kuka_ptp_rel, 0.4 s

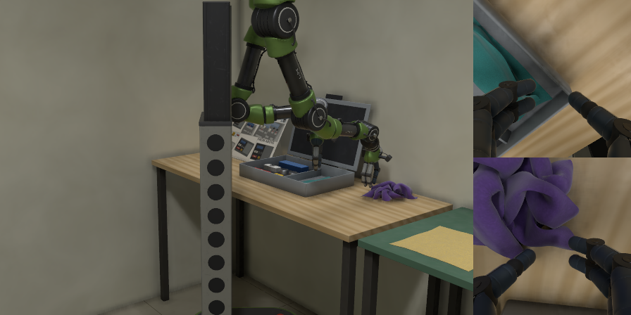R joints -38 21 59 13 -42 161, 520 150 63, -1 1 -100, -63 -78 0, 36, tips 0 -27 146, 12 26 147, -12 26 147. L joints 4 -24 120 40 -104 81, 292 167 131, 0 0 -100, -20 -98 0, 36, tips 0 27 146, 12 -26 146, -12 -26 147. Torso joints 774. Base. Camera -73 -2202 712, 1 97 -23, 100 -1 0

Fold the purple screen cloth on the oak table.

R: PTP_REL {A1 -0.01, A2 4.54, A3 -14.17, A4 3.73, A5 9.28, A6 -4.49}
R: GRIP(36.1)
L: PTP_REL {A1 -0.01, A2 0.06, A3 -0.06, A4 0.00, A5 -0.01, A6 0.02}
L: GRIP(36.2)
